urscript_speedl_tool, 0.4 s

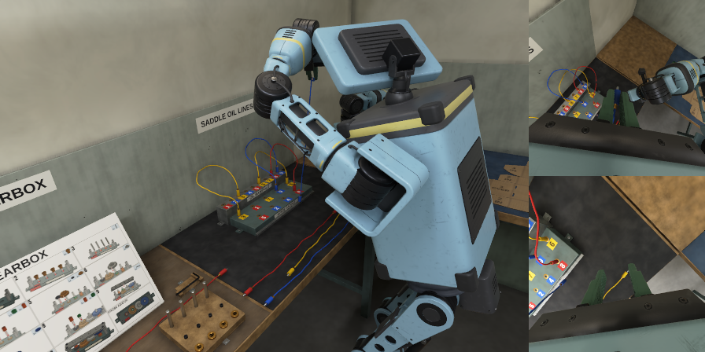R 298 557 1345, -5 98 17, 96 1 27, 40. L 159 234 1280, 17 77 61, 96 0 -28, 11. Base. Camera 760, -3 44 90, 100 8 0

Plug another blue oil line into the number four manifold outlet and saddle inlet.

speedl(in_tool([0.000, 0.000, 0.000, 0.00, 0.00, 0.00]), a=5) # right
rq_move(162) # right
speedl(in_tool([0.000, 0.000, 0.000, 0.00, 0.00, 0.00]), a=5) # left
rq_move(254) # left
set_base([0.000, 0.000, 0.000])
